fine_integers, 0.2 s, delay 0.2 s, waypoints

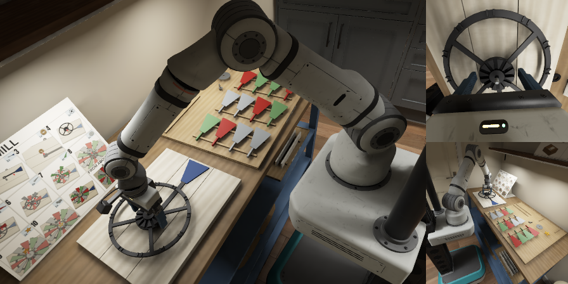R 456 430 51, 0 1 -100, 100 8 0, 94. Base. Camera -30 615 744, 51 -50 -70, -78 -61 -13
45632,43021,5090,-21275,-22970,-96,9398,0,0,0

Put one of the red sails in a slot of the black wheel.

45556,43071,6163,-21270,-22970,-107,9398,-2,0,1
